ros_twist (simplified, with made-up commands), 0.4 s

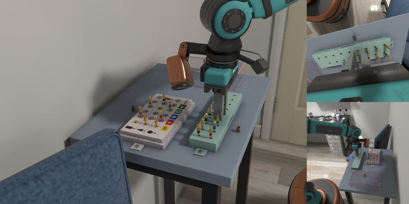R 354 436 45, 0 0 -100, -32 95 0, 18. Camera -24 1024 442, 63 -62 -47, -72 -69 -5

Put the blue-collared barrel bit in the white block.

twist: {linear: {x: 0.000, y: -0.001, z: -0.001}, angular: {x: 0.01, y: 0.00, z: 0.00}}
gripper: {position: 0.007}
